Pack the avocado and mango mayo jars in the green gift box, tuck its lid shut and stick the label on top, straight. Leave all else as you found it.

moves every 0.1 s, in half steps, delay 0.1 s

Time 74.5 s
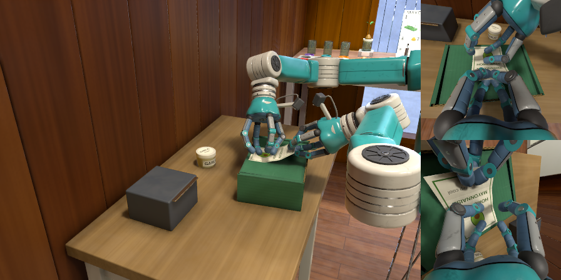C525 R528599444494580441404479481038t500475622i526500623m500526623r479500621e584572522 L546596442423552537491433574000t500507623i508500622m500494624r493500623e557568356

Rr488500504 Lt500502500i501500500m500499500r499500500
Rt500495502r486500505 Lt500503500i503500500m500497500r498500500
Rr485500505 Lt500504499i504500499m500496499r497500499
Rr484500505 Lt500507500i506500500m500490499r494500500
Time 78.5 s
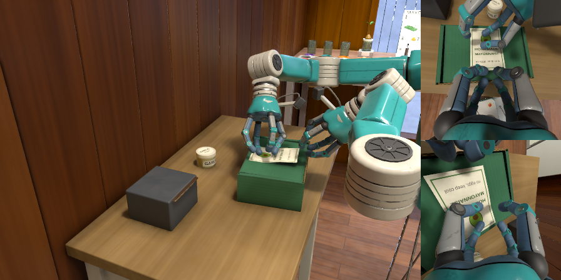C525 R529598443494580441404478480040t500473623i526500623m500526623r474500623e584572522 L554594440438571532476443579018t500515623i515500623m500484623r484500623e557566358

R499484506r464500501 L518460487498504501500t500517500i517500500m500484500r484500500
R499474506 L509458471500516503500t500524500i524500500m500476500r477500500
R501476504500500500500r476500500 L491466453501528504500t500526500i527500500m500473500r473500500
R505488507503500510500r488500499e507488517 L478476442499534506500t500521500i523500500m500477500r477500500
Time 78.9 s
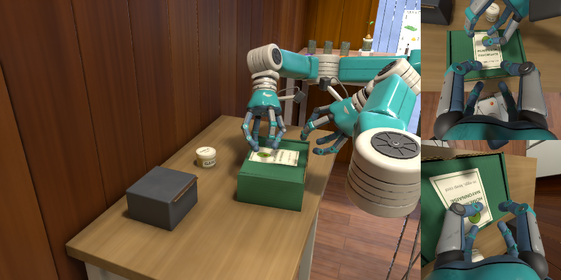C525 R529594444494581441404479480040t500473623i526500623m500526623r448500626e584570522 L555587434441570539486443581062t500539624i537500623m500463624r463500624e557562349

R509498513506500518500r499500500 L474480440499536506500
R511504519506500523500r507500500 L475482444499536506500
R512504516507500524500r512500500 L474480442499536506500r497500499
R513504515507500524500r520500499 L473480441499536506500
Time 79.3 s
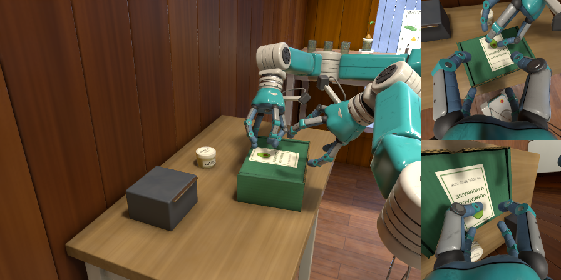C525 R530595447482581445409465479040t500473623i526500623m500526623r451500626e587569528 L549583422450569553510444582089t500551623i551500623m500449624r449500624e561562325

R510506515506500523500r520500498 L474482442498538504500
R507524510r516500498 L474482442498538504500
R502540503501500504500 L472482444499536506500
R502530499 L472482444499536506500
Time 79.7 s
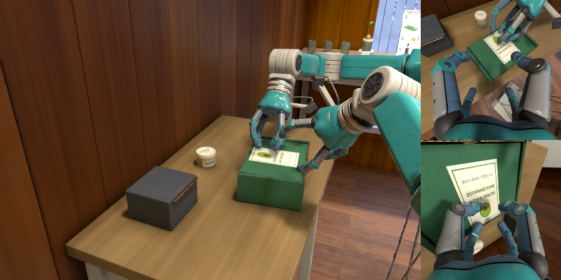C525 R531598449473581447413457478040t500473623i526500623m500526623r471500624e590570532 L544580411462568563531445578089t500552623i552500623m500449624r448500623e568562310

R503512500 L473482445499536506500
R500492500t500496501 L478486455501530504500
R497472492t500495501 L484490467501522504500
R489470456t500496501 L494492485
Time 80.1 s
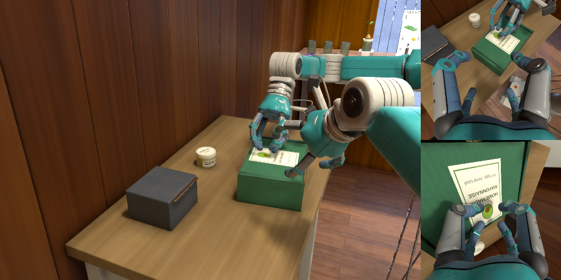C525 R531597449473581447413456478040t500473623i526500623m500526623r474500623e590571532 L539577400476567571551447567089t500552623i552500623m500449624r448500623e576562298

R481488425t500499500 L501494494
R484518440
R494534477t500501500
R502528499
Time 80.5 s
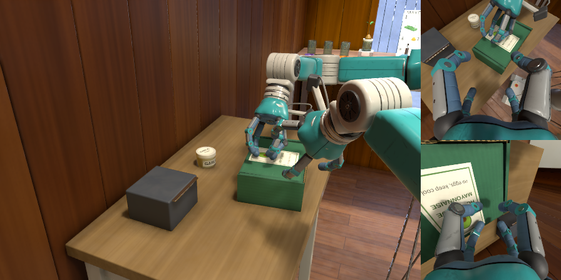C525 R527599438473580447413456478039t500474622i526500623m500526623r474500623e584571523 L539576399477567571552447567089t500552623i552500623m500449624r448500623e577562297

R502512503
R498492501t500497502
R504476499t500496502r497500501
R536476492t500496501e504482512
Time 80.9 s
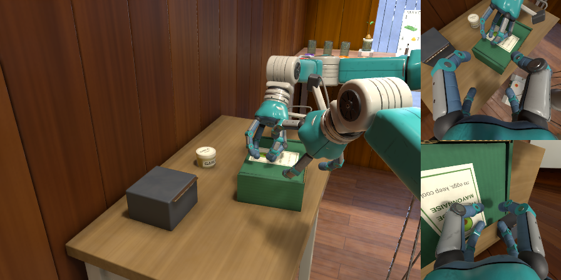C525 R527599438473581447413457478039t500474623i526500623m500526623r474500623e584571523 L539576400477567571552447567089t500552623i552500623m500449624r448500623e577562297

R564492487t500499500
R549516490
R519530496
R503524498t500501500
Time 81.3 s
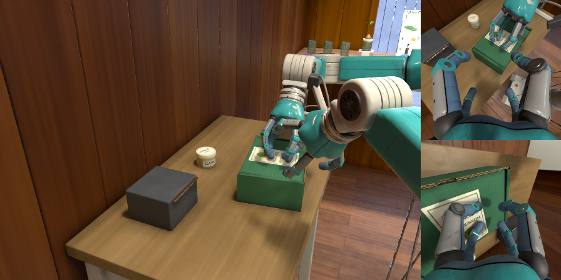C525 R536599436473580447413456478040t500473623i526500623m500527623r473500623e586570526 L539576400477567571552447567089t500552623i552500623m500449624r448500623e576562297

R500512500
R500496500t500497501
R500480503t500496501
R506476523t500496501
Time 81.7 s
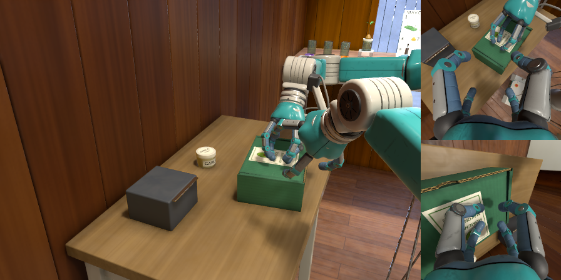C525 R537598436473581447413457478039t500474623i526500623m500527623r473500623e586570526 L539576400477567571552447567089t500552623i552500623m500449624r448500623e577562297

R514486541
R513512532t500500501
R504530512t500501500
R500524500
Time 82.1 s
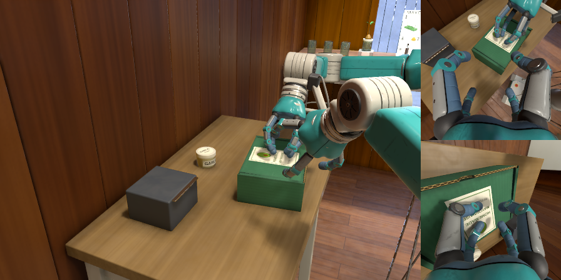C525 R538599442473580447413456478040t500473623i526500623m500527623r473500623e589571531 L539576400477567571552447567089t500552623i552500623m500449624r448500623e577562297

R500512500
R500496500502500499500t500496501
R501480504
R506476523t500495501r497500501
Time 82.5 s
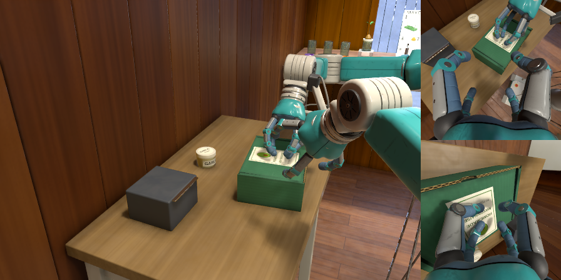C525 R538598442473581447413457478040t500473623i526500623m500527623r474500623e589571531 L539576400477567571552447567089t500552623i552500623m500449624r448500623e577562297

R513486540t500499500r499500500
R513512532
R505530511t500501500
R502524499
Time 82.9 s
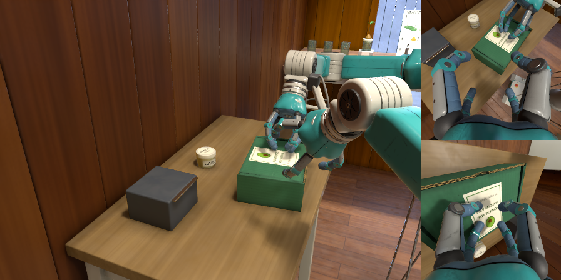C525 R540599448473580447413456478039t500474622i526500623m500527623r474500622e593572536 L539576400477567571552447567089t500552623i552500623m500449624r448500623e577562297

R502512499
R500494500t500497502
R499478498t500496502
R499478498t500496502r498500501
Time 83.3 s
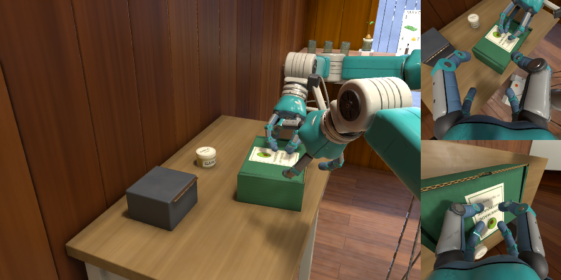C525 R540598448473581447413457478040t500473623i526500623m500527623r473500623e592571535 L539576400477567571552447567089t500552623i552500623m500449624r448500623e577562297

R502486499t500499500
R503494500t500501500
hold
Rr501500500
hold
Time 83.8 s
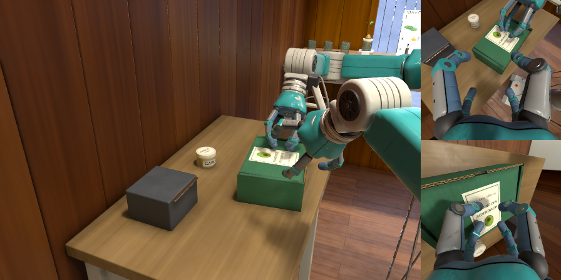C525 R540597448473581447413456478040t500473623i526500623m500527623r473500623e592570535 L539576400477567571552447567089t500552623i552500623m500449624r448500623e577562297

hold
L504498499
hold
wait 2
R505472504500502500500t500492500i508500500m500508500r492500500
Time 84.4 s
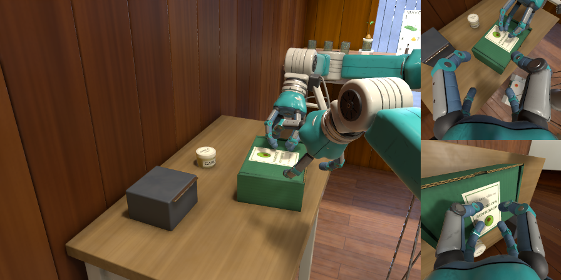C525 R540597448473581447413456478040t500473623i526500623m500527623r473500623e592570535 L539576400477567571552447567089t500552623i552500623m500449624r448500623e577562297

R511448512498506501500t500484500i517500500m500517500r483500500
R531442540493516505500t500481500i519500500m500519500r481500500e537468545
R549454569490526507500
R560462585489532508500i508500500
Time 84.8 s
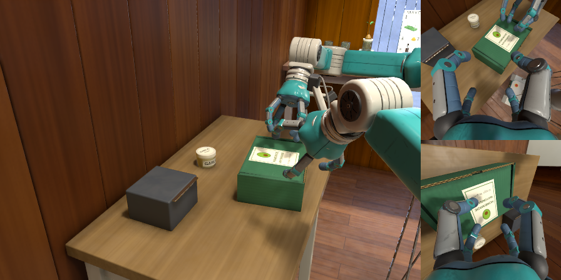C525 R543589452469579447412455484066t500460624i539500623m500539623r461500623e595566539 L539576399477567571552447567089t500552623i552500623m500449624r448500623e577562297

R564468587486534508500
R560468585486534508500
R559470583487534506500
R549474569489528505500
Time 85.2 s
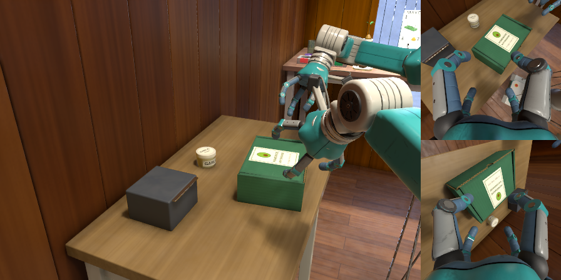C525 R556581472449571451415449514080t500453624i547500623m500546623r454500623e624559560 L539576400477567571552447567089t500552623i552500623m500449624r448500623e577562297

R536480548491520504500
R517488524497510502500
R506496508
R500498500500500500500
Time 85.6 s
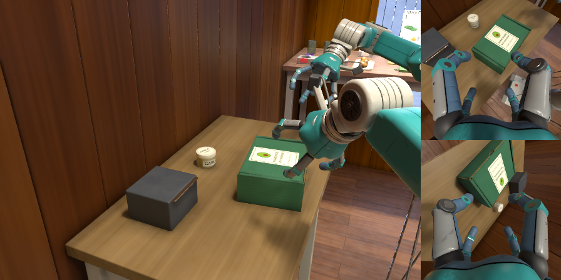C525 R563577481441567454419447527080t500453624i547500623m500546623r454500623e636554563 L539576400477567571552447567089t500552623i552500623m500449624r448500623e577562297

hold
hold
hold
hold
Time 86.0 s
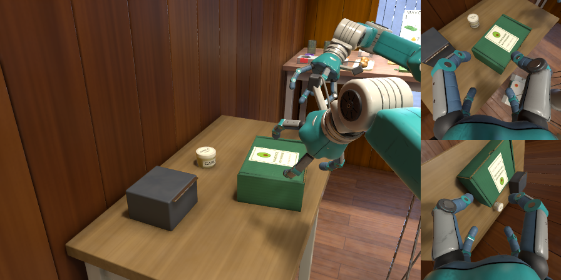C525 R562577481442567454419448527080t500453624i547500623m500546623r454500623e636554563 L539576400477567571552447567089t500552623i552500623m500449624r448500623e577562297

hold
hold
hold
hold
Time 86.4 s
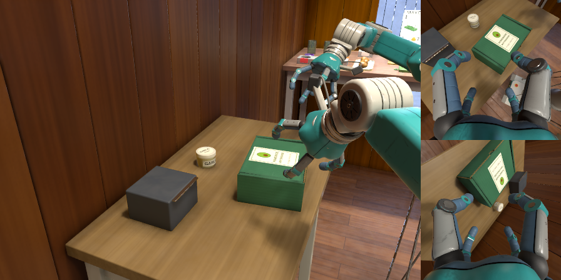C525 R562577481442567454419448527080t500453624i547500623m500546623r454500623e636554563 L539576400477567571552447567089t500552623i552500623m500449624r448500623e577562297

done
